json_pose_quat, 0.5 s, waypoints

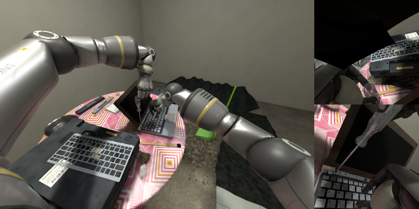R 732 210 75, 0 0 -100, 36 93 0, 7, tips 13 25 105, 13 53 106, 6 37 62, -8 34 55, -18 33 50. L 681 266 191, -23 23 -95, 79 62 -4, 7, tips 13 -25 104, 14 -51 105, 5 -38 52, -9 -36 47, -18 -35 43. Camera 368 35 461, 72 32 -61, 40 -91 0
{"right": {"position": [0.732, 0.210, 0.075], "rotation": [0.001, 0.185, 0.983, -0.002], "gripper": 0.007, "thumb": [0.013, 0.025, 0.105], "index": [0.013, 0.053, 0.106], "middle": [0.006, 0.037, 0.062], "ring": [-0.008, 0.034, 0.055], "little": [-0.018, 0.033, 0.050]}, "left": {"position": [0.681, 0.266, 0.191], "rotation": [0.155, -0.435, -0.885, -0.054], "gripper": 0.007, "thumb": [0.013, -0.025, 0.104], "index": [0.014, -0.051, 0.105], "middle": [0.005, -0.038, 0.052], "ring": [-0.009, -0.036, 0.047], "little": [-0.018, -0.035, 0.043]}}

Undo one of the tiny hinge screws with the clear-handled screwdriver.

{"right": {"thumb": [0.013, 0.026, 0.104]}, "left": {"position": [0.680, 0.266, 0.190], "rotation": [0.142, -0.581, -0.797, -0.082], "gripper": 0.000, "thumb": [0.014, -0.042, 0.098], "index": [0.015, -0.035, 0.099], "ring": [-0.009, -0.035, 0.047], "little": [-0.018, -0.034, 0.044]}}
